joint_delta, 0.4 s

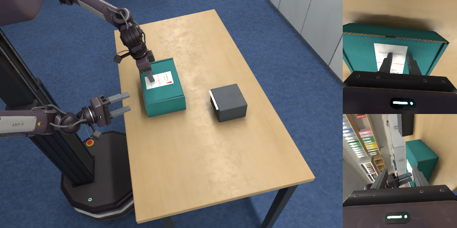R joints -30 37 -53 89 48 28 -56, 285 -157 152, 93 34 -17, -18 0 -98, 60. L joints 11 15 -50 84 -32 -70 82, 391 22 91, 18 0 -98, 0 100 0, 36. Torso joints 934. Base. Camera 401 -830 860, 3 63 -78, 98 -19 -11

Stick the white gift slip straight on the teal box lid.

R499500499501501500499500 L461502570566445451497534 B500500500
